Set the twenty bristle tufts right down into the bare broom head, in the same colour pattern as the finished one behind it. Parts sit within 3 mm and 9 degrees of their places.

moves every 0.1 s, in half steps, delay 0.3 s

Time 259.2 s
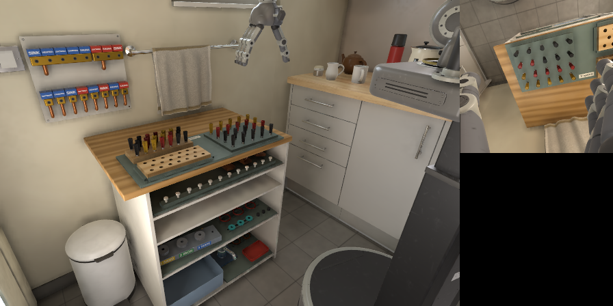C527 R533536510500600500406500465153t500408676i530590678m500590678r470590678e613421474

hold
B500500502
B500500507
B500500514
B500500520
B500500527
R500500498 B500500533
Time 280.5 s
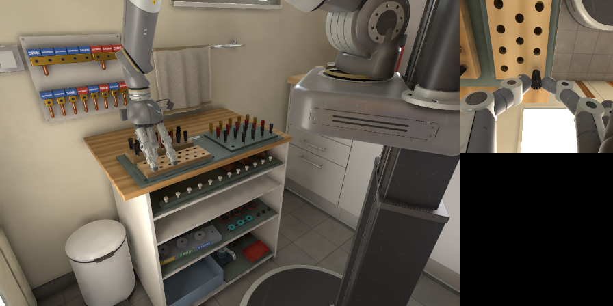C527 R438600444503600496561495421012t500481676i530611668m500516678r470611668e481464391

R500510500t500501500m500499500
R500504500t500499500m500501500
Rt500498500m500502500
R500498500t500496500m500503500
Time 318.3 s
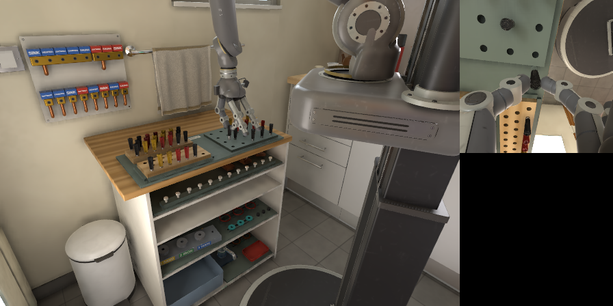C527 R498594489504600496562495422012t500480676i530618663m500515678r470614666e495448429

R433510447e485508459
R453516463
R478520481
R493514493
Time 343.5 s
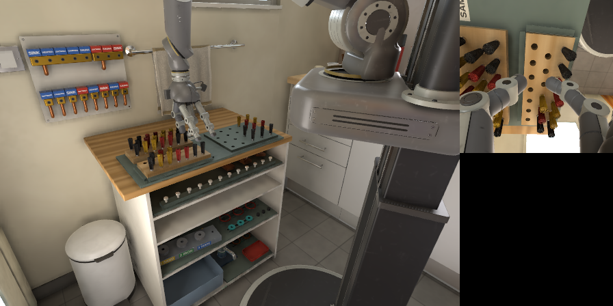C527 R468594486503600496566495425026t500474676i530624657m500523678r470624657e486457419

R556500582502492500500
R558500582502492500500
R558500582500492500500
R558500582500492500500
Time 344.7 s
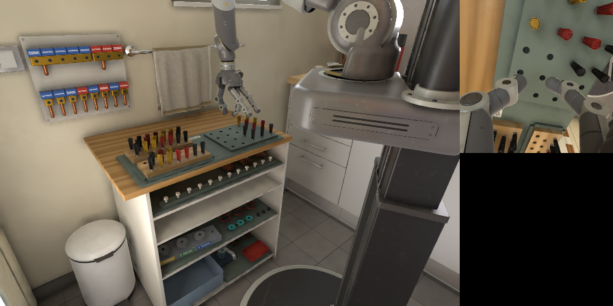C527 R507594541505600496579494439026t500474676i530624657m500523678r470624657e503467462

R517522524
R505514507
hold
R500500500
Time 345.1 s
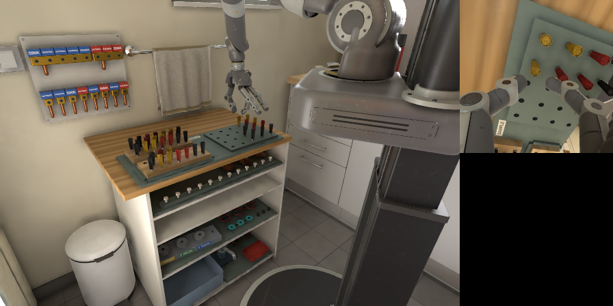C527 R513598550505600496579494439026t500474676i530624657m500523678r470624657e508473471

hold
R500502500
R500512498
R500522498t500505500m500495500
R500528500t500506500m500494500
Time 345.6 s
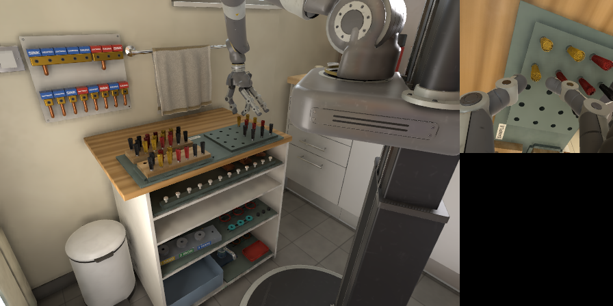C527 R513599550505600497579495439026t500474676i530624657m500523678r470624657e508474471

R500526500t500506500m500494500
R500514500t500506500m500494500
R500504500t500506500m500494500
Rt500502499m500497499
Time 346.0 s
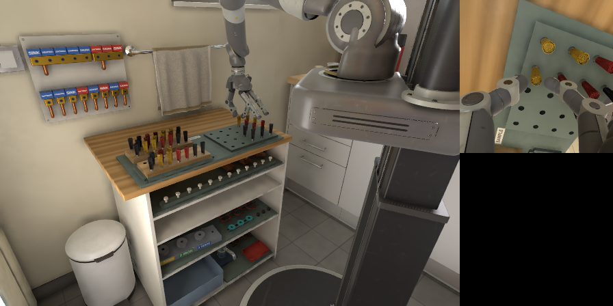C527 R513604550505600497579494439018t500478676i530624657m500519678r470624657e508477472

R502498500t500503498i500496504m500494497r500496504
R502486500i500495505r500493506
R500470498i500492506
R490458487i500495504m500495498
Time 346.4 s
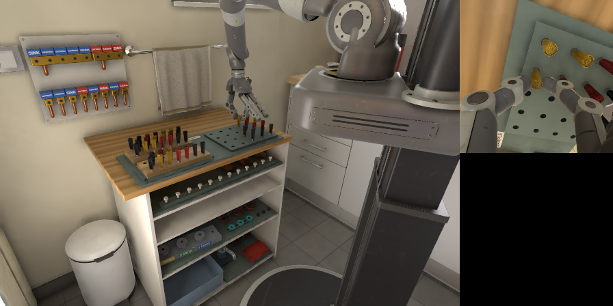C527 R513605550505600497579495439013t500481676i530624658m500517679r470624658e508478472

R481456474i500496503r500496503
R466466448498504500500i500494504r500496503
R451480425498510500500
R444490414500512500500r500497502
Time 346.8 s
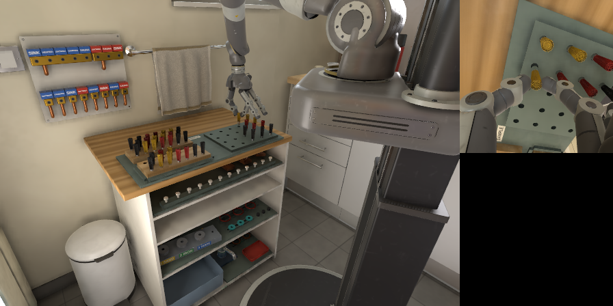C527 R512598548504600497579495439012t500481676i530617663m500516678r470618663e506471468

R441496412500512500500e466468436
R441500410498510498500r500497502e468476437
R441500410498510498500
R439500411500512500500
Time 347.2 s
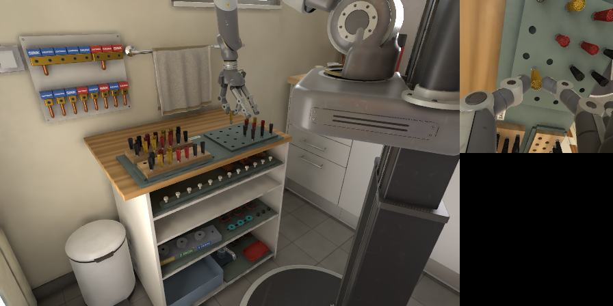C527 R499594529503600497574496433012t500481676i530611667m500516678r470613666e499463454

R439500411500512500500
R441500410498510500500
R441500410498510500500
R441500410500510500500
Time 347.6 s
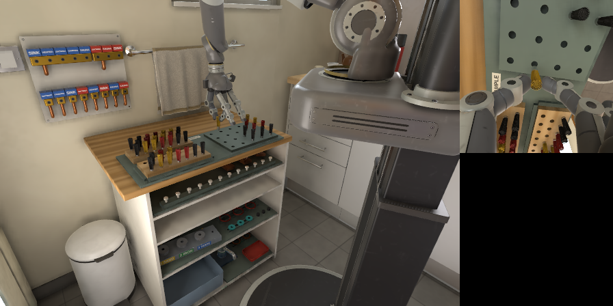C527 R487594512503600497568495427012t500481676i530611667m500516678r470611667e492458439

R441500410500510500500
R441500410498506500500
R441500412
R444506416
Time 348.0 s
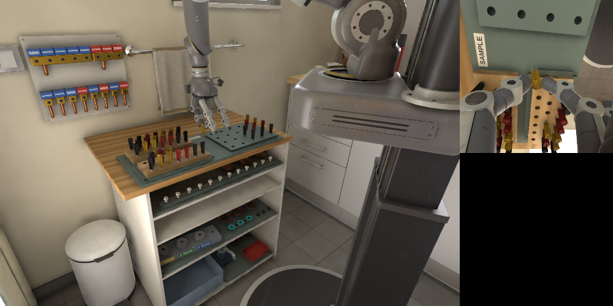C527 R474594492503600497562495422012t500481676i530611667m500516678r470611668e487456422

R451510425
R466516448
R481520472
R493514491
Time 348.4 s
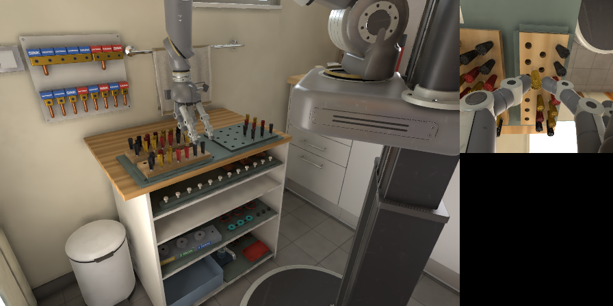C527 R460595471503600496561495421012t500481676i530611667m500516678r470611668e485457408

hold
R502500500
hold
R500500500
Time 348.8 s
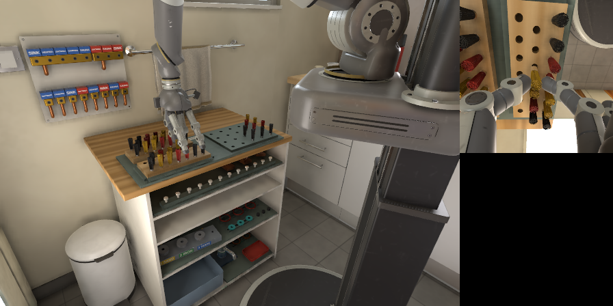C527 R457598467503600496561495421012t500481676i530611667m500516678r470611668e483459406

hold
R500502500
R502504500
R504508498
R502512498
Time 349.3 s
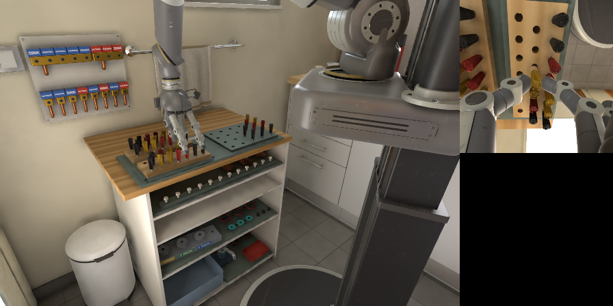C527 R457598467503600496561495421012t500481676i530611667m500516678r470611668e483459406

R500512500
hold
hold
hold
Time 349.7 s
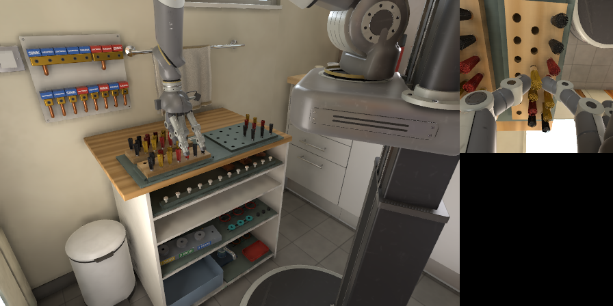C527 R457600467503600495561495421012t500481676i530611667m500516678r470611668e483460407

R500506500
R498512502t500502499m500497499e497506506
R500510502t500501500m500499500e499504506
R500504502t500499500m500501500e498502504
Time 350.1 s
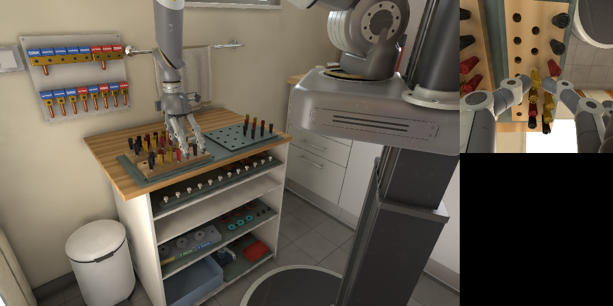C527 R457601467503600495561495421012t500481676i530611667m500516678r470611668e482460407

R500502500t500498500m500502500e500500502
R500498500t500496500m500503500e500500500
R500484500t500496500m500503500e505490495
R502470502i500504497m500503500r500504497e509480495
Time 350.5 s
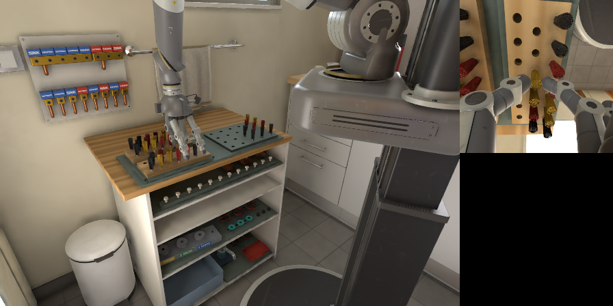C527 R457603467503600495561495421016t500479676i530611667m500518678r470611668e482461408

R518464514t500497500i500509494m500504500r500508494e514474502
R534468528i500510492r500510492e516474514
R552480546500496498500i500508494r500509493e516478534
R566492561500492498500i500505496r500506495
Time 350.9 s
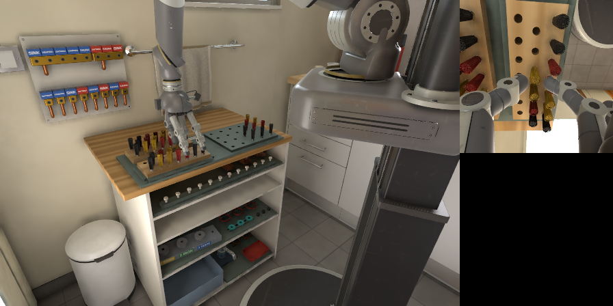C527 R460596469503600496561495421024t500475676i530618663m500522678r470616664e484457408

R572498566500492500500i500503497
R574500566500492500500i500501499r500501499
R574500566500490500500i500501498r500501499
R574500566500490500500i500503497
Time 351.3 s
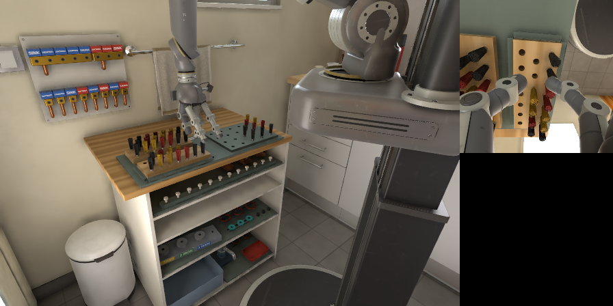C527 R472594480503600496564495424026t500475676i530624658m500524678r470623658e488453418

R576500565500490500500i500505496
R574500566500490500500i500503497
R574498566502492500500i500503497
R574500566502492500500
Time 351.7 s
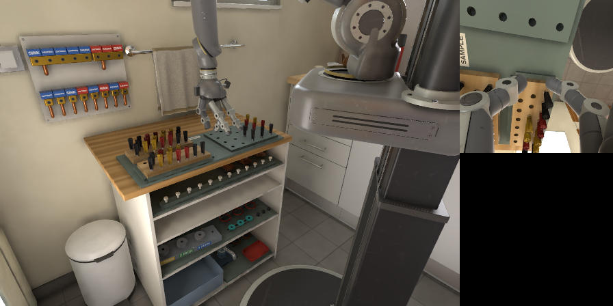C527 R492594497503600496571495430026t500475676i530623659m500524678r470624657e493452432

R574500566500490498500
R574500566500490498500
R574500566500492500500
R574500566500492500500
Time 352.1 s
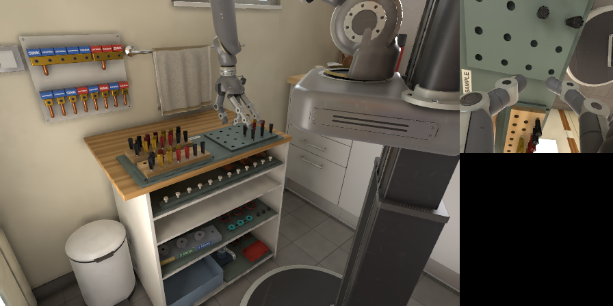C527 R506594509504600496575494434026t500475676i530624657m500524678r470624657e499453445

R570504562
R561510555502498500500
R541518537
R520520518
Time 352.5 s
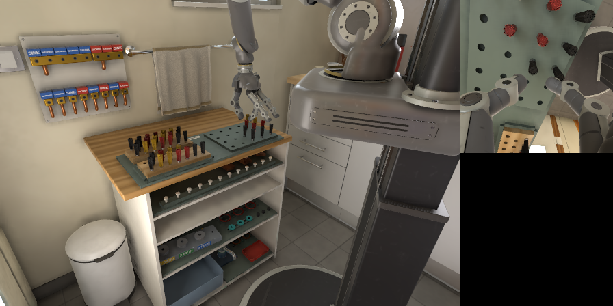C527 R524595526504600496579494439026t500475676i530624657m500524678r470624657e507455458

R507514507
hold
hold
hold
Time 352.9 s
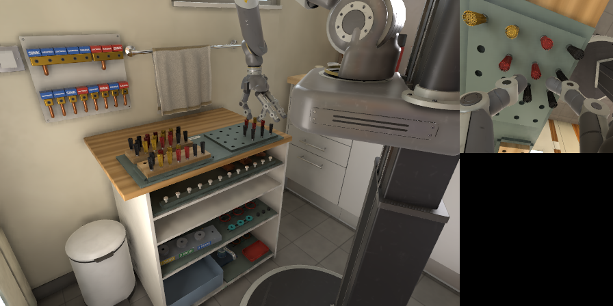C527 R529599529504600496579494439026t500475676i530624657m500524678r470624657e510459464

hold
R500512500e507502507
R500524500t500505500m500495500e506510513
R502528498t500506500m500494500e499516512
R500526498m500494500
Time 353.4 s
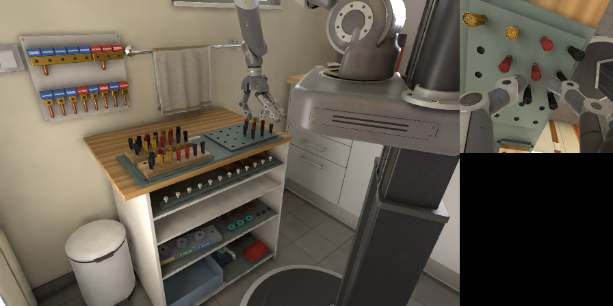C527 R529600529504600497579494439026t500475676i530624657m500524678r470624657e511459465

R500516498t500506500m500494500
Rt500506500m500494500
Rt500502499m500497499
R498498500t500502498i500496504m500494497r500496504
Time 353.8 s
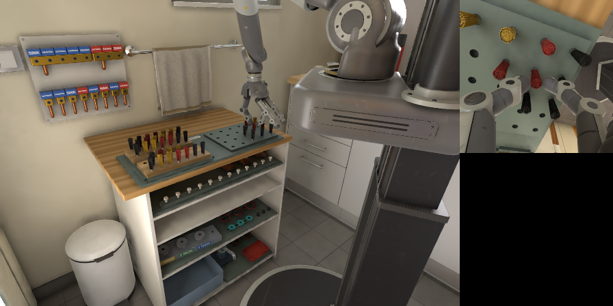C527 R529605529505600497579494439014t500480676i530624657m500517679r470624657e510463467

R498486500i500493506r500493506
R500470500i500493506r500493506
R500446498m500496498
R498430496500502500500i500496503r500496503
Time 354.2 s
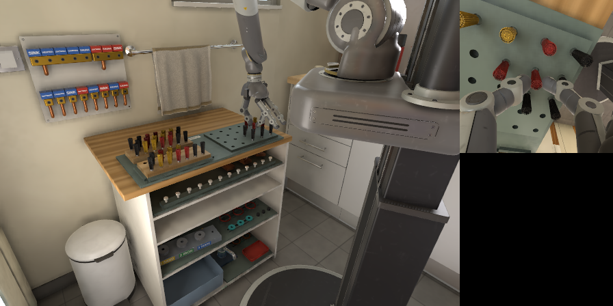C527 R529604529504600497579494439012t500481676i530621660m500516678r470621660e510462466

R484430486500506500500
R469442473500508500500i500496502r500497502
R448468454498510500500i500497502r500497502
R434492439498512498500i500496502r500497502
